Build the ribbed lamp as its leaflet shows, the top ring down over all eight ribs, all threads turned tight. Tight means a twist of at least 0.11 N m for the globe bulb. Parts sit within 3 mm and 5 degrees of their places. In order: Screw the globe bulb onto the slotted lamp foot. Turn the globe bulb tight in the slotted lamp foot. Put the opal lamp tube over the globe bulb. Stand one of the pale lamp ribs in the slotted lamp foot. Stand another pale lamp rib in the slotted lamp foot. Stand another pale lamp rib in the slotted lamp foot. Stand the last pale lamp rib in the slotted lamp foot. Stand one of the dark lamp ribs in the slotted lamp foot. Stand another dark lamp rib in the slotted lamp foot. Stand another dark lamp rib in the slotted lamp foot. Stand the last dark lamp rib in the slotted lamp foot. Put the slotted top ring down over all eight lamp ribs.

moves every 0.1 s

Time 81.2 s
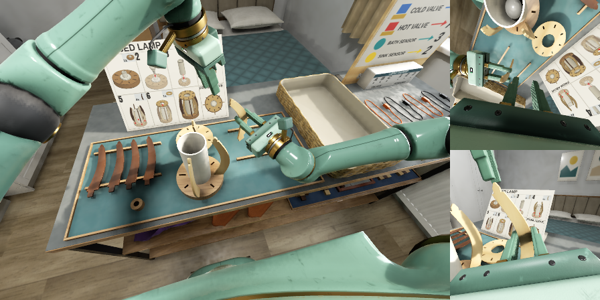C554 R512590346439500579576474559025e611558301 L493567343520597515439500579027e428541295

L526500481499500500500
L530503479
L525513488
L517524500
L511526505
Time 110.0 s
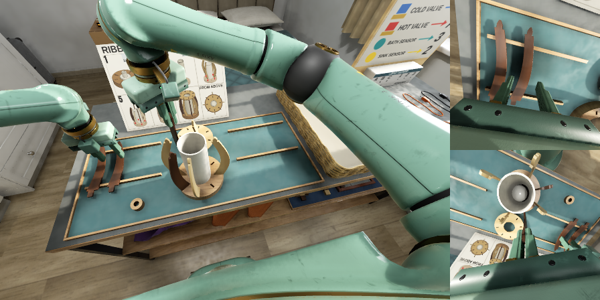C554 R468579326500600501432500427004e537542320 L410617326500600500597500523046e381529268

R509502491
R505501495
hold
hold
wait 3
R500501500 L500506500
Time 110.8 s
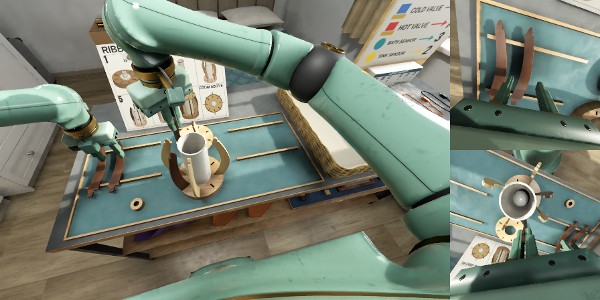C554 R470580324500600500431500428004e539542321 L410617326500600500597500523046e381529268

R500503500 L500514500500501500500
R500504500 L500522500
R500504499 L500525500
R500505499499500500500 L500522499
R500507499 L500516499
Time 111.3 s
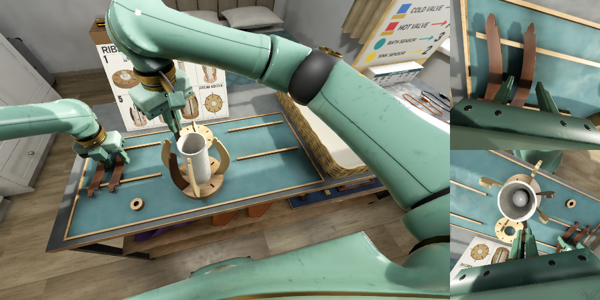C554 R470582324500600500431500428004e539544321 L410628326500600499598500522046e383535270

R500508499 L500509500
R500507499
R500504500 L501500500
hold
hold
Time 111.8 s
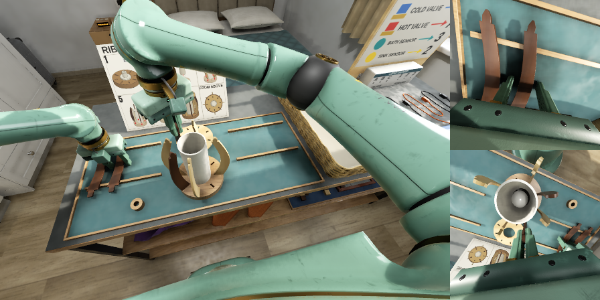C554 R470585324500600499431500428004e539546320 L410630326500600500598500522046e383537270

L500500499500501500473
hold
hold
L500499500
hold
hold
L500499500500500500490
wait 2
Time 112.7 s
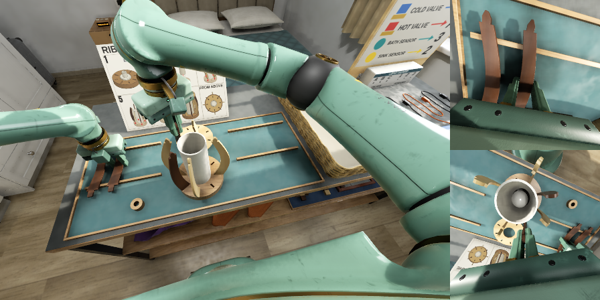C554 R470585324500600499431500428004e539546320 L409630326500600499598500521026e383537270

hold
R500503499 L501490499
R500507499 L502480499502500500500
R500509499 L505469501509503501500
R501508499500500501519 L509465502518506503500
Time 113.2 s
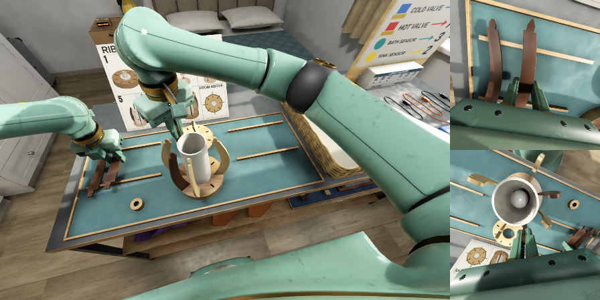C554 R470587324500600499431500428004e539548320 L410623326499600505598500520026e381533267

L515465504527509504500
L520469505533511505500
R499498500 L523471505537513505500
R499497500 L523471505538513504500
R500489499e498495501 L523472504538513504500
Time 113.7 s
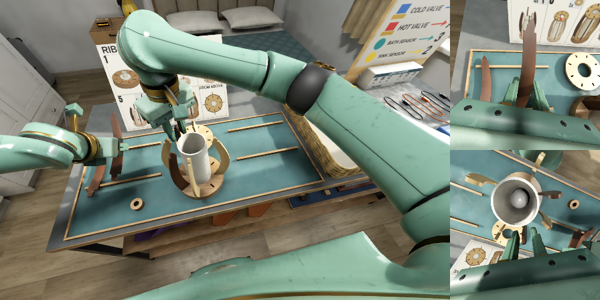C554 R470588324500600499431499428023e540549320 L420607329498581559600503500026e371533253

R500480499 L523473504537513505500e491528480
R497469498 L524475503538512505500e494531484
R491462496500502500500 L524477501539512505500e497533488
R479467491500510500500 L523479499538513505500e501534492
R469477487500521502500 L522480498535512505500e503530496
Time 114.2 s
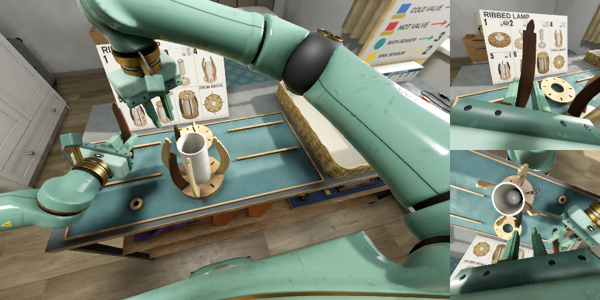C554 R464572322499600499424499435023e535537320 L434593330513522597597519482026e369548246

R470486488500536504500 L517486498526509503500e504522499
R477490492499547505503 L512491497517506502500e503514501
R481492494498552506500 L507495499510503502500e502507502
R482493494497553506500 L503499500505502501500
R481492493497552507500 L500500500
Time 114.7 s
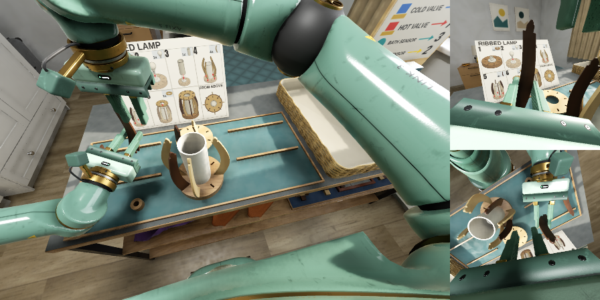C554 R452568318491600501401491515026e528526316 L438590330521500598594526479025e370554246

R481492493496552507500
R482491493494552507500
R482491494493552507500
R482492493492552507500
R481492493492552508500
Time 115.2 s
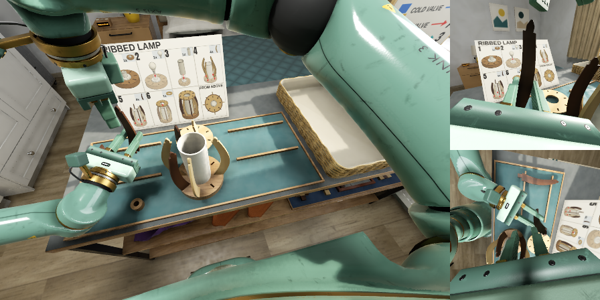C554 R442564315482598503456489589026e524517312 L438590329521500598594526479025e370554246

R482492493491550508500
R484492494491546507500
R488494496493535506500
R492496497495523504500
R496497498497511502500
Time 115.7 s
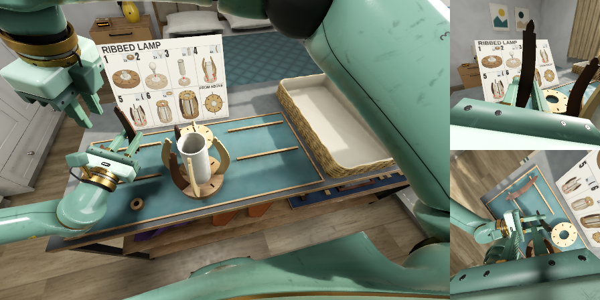C554 R435561313475597506516499599026e521510308 L438590329521500598594526479025e370555246

R499498499499505501500 L500499500
hold
hold
hold
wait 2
R503501508
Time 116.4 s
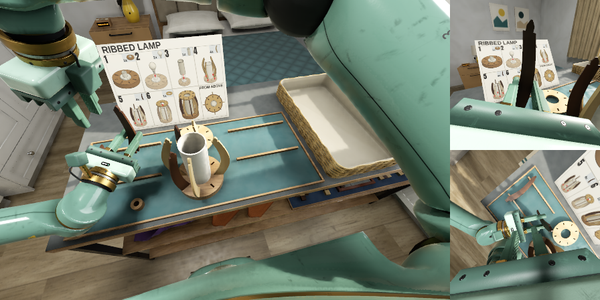C554 R435561313475597506521500598026e521510308 L438590330521500598594526479025e370554246

R507502518499500499500
R512504530
R513507534499499498500
R509518524
R502527511
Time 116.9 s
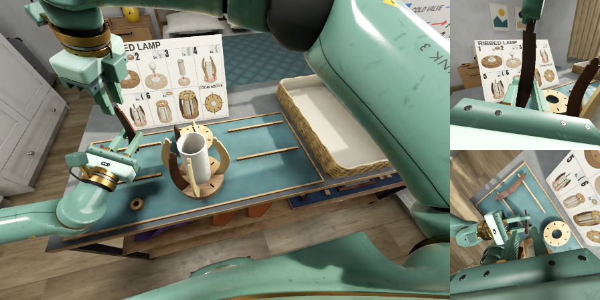C554 R440567326477597504520501598026e523515311 L438590330521500598594526479025e370554246

R499528502
R499521500
R499513500
R500506499500500500473
R500501499
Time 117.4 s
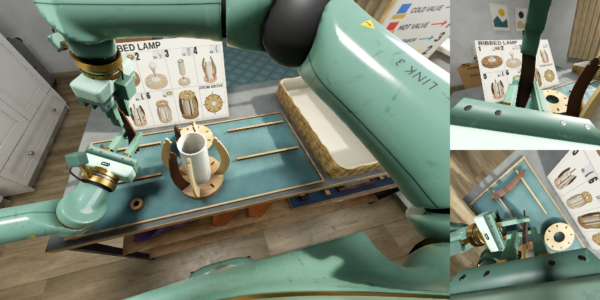C554 R439575326477597504520501598025e523521313 L438590330521500598594526479025e370554246

hold
hold
hold
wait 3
L501500499500499500521
hold
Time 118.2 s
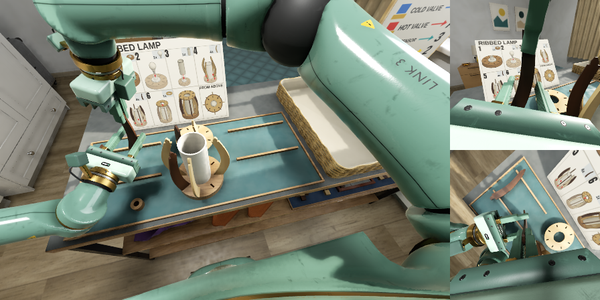C554 R439575326477597504520501598005e523521313 L438590329521501598595526480047e370554246

L500499500
L500499500
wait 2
L500499498
L498499491
L493500484498499500500
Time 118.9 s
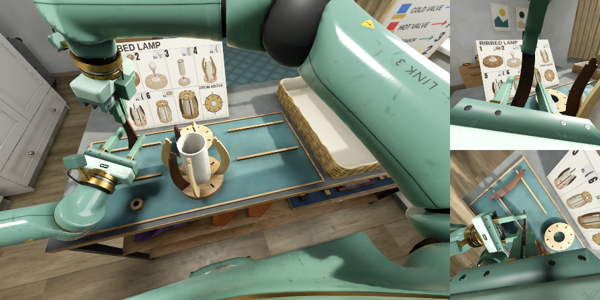C554 R439575326477597504520501598005e523521313 L437590327520501598595526480046e370555245

L478504486487496499500
R501499500 L462508492476492497500e487472471
R506500507501497499500 L454511497468489495500e488465472
R514500517501492498500 L453513499465488495500e492467478
R524500528502486496500e513503507 L459517499464488495500e496471490
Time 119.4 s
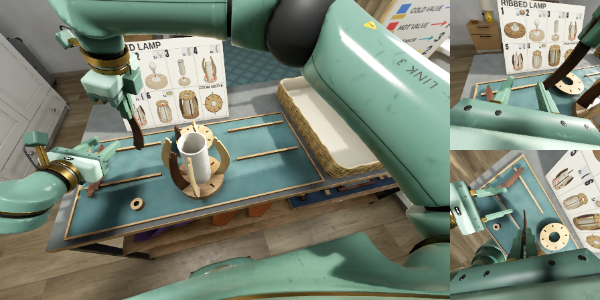C554 R443575331479598503512499599005e525521314 L417595324506545589598512487046e365542232

R534501536503481495500e518503509 L465520499464488495500e500474505
R543501536504478494500 L470524499464487495500e504478519
R548501530503478494500 L475527499464487495500e507483529
R552500522503478493500 L478527498464487495500e510488535
R555500514502478493500 L479526497464488495500e513489539
